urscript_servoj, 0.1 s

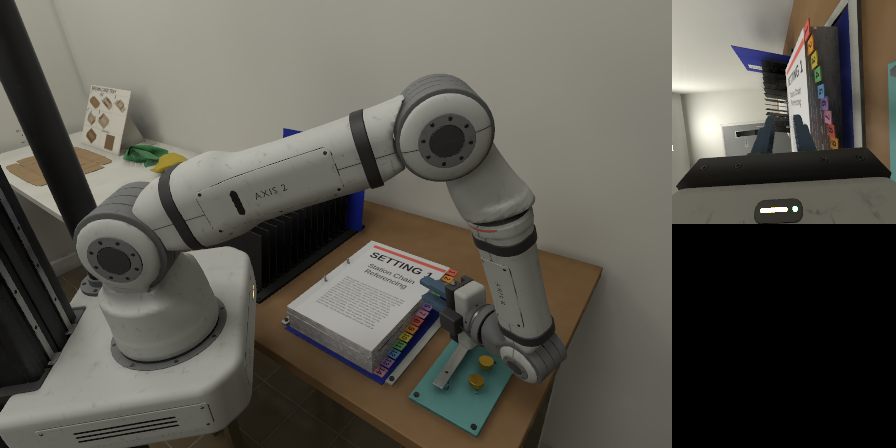R joints 11 67 96 55 92 101, 494 101 93, -38 91 -13, 10 -10 -99, 26. Torso joints 583. Base. Camera 275 -510 609, 8 87 -49, 99 -14 -8
servoj([0.1938, 1.1723, 1.6676, 0.9669, 1.6085, 1.7702])
rq_move(196)
set_torso([0.583])
set_base([0.000, 0.000, 0.0000])

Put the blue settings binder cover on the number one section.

servoj([0.1325, 1.0773, 1.7184, 0.9630, 1.6084, 1.7366])
